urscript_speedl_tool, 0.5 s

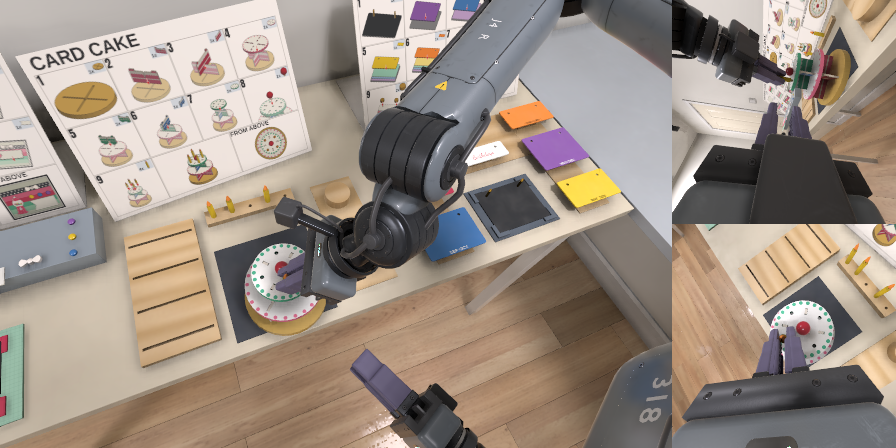R -42 510 202, -58 82 4, 7 0 100, 10. L 63 525 91, -72 1 70, 0 100 -1, 20. Base. Camera 646, 4 86 50, 100 -5 0

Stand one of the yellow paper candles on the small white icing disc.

speedl(in_tool([-0.006, 0.000, 0.009, 0.00, 0.00, 0.00]), a=5) # right
rq_move(255) # right
speedl(in_tool([0.000, 0.000, 0.000, 0.00, 0.00, 0.00]), a=5) # left
rq_move(201) # left
set_base([0.000, 0.000, 0.000])
